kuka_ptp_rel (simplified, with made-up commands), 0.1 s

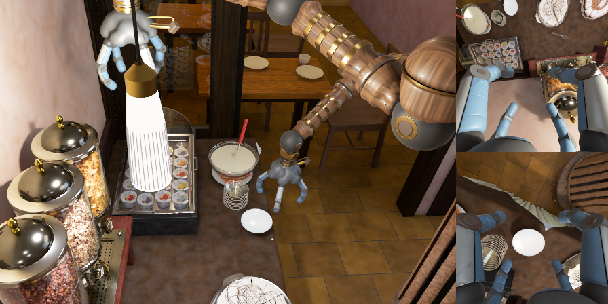R joints 12 65 -120 83 64 -59 -38, 554 59 191, 1 1 -100, -56 83 0, 147, tips 0 -83 179, 83 0 179, 0 83 179, -83 0 179. L joints -8 104 78 77 -99 -104 -69, 701 581 849, 3 0 -100, -100 -2 -3, 104, tips 0 62 179, 62 0 178, 0 -62 178, -62 0 178. Torso joints 713. Camera -150 1010 1372, 57 -52 -64, -65 -76 4

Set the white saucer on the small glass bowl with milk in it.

R: PTP_REL {A1 0.85, A2 0.30, A3 -0.33, A4 1.13, A5 -0.29, A6 -0.14, A7 0.31}
R: GRIP(146.7)
L: GRIP(104.7)
